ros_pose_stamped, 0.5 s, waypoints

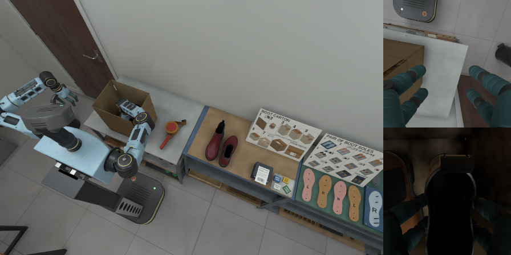R 424 91 164, -8 1 -100, -100 0 8, 43, tips 18 -29 130, 19 30 130, -19 29 130, -19 -28 130. L 324 410 391, 0 0 -100, -17 98 0, 56, tips 19 36 131, 19 -36 131, -19 -36 131, -19 36 131. Base. Camera -47 -614 1482, 41 18 -89, 39 -92 0
right_pose: {position: {x: 0.4240, y: 0.0906, z: 0.1640}, orientation: {x: 0.708, y: -0.705, z: -0.032, w: 0.024}}
right_gripper: {position: 0.0431}
right_thumb: {thumb_x: 0.0183, thumb_y: -0.0291, thumb_z: 0.1302}
right_index: {index_x: 0.0186, index_y: 0.0301, index_z: 0.1300}
right_middle: {middle_x: -0.0186, middle_y: 0.0290, middle_z: 0.1304}
right_ring: {ring_x: -0.0186, ring_y: -0.0280, ring_z: 0.1305}
left_pose: {position: {x: 0.3236, y: 0.4100, z: 0.3913}, orientation: {x: -0.087, y: 0.996, z: -0.001, w: 0.001}}
left_gripper: {position: 0.0561}
left_thumb: {thumb_x: 0.0185, thumb_y: 0.0362, thumb_z: 0.1308}
left_index: {index_x: 0.0186, index_y: -0.0361, index_z: 0.1314}
left_middle: {middle_x: -0.0186, middle_y: -0.0357, middle_z: 0.1313}
left_ring: {ring_x: -0.0186, ring_y: 0.0358, ring_z: 0.1310}
base: {forward: 0.0000, left: 0.0000, turn_left: 0.000}

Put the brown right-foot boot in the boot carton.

right_pose: {position: {x: 0.4245, y: 0.0901, z: 0.1611}, orientation: {x: 0.708, y: -0.705, z: -0.034, w: 0.019}}
right_gripper: {position: 0.0286}
right_thumb: {thumb_x: 0.0193, thumb_y: 0.0009, thumb_z: 0.1192}
right_index: {index_x: 0.0176, index_y: -0.0169, index_z: 0.1041}
right_middle: {middle_x: -0.0196, middle_y: -0.0170, middle_z: 0.1034}
right_ring: {ring_x: -0.0196, ring_y: 0.0189, ring_z: 0.1040}
left_pose: {position: {x: 0.3236, y: 0.4093, z: 0.3915}, orientation: {x: -0.087, y: 0.996, z: -0.001, w: 0.001}}
left_gripper: {position: 0.0565}
left_thumb: {thumb_x: 0.0190, thumb_y: 0.0362, thumb_z: 0.1310}
left_index: {index_x: 0.0186, index_y: -0.0364, index_z: 0.1314}
left_middle: {middle_x: -0.0186, middle_y: -0.0362, middle_z: 0.1309}
left_ring: {ring_x: -0.0186, ring_y: 0.0357, ring_z: 0.1311}
base: {forward: -0.0001, left: 0.0001, turn_left: 0.000}
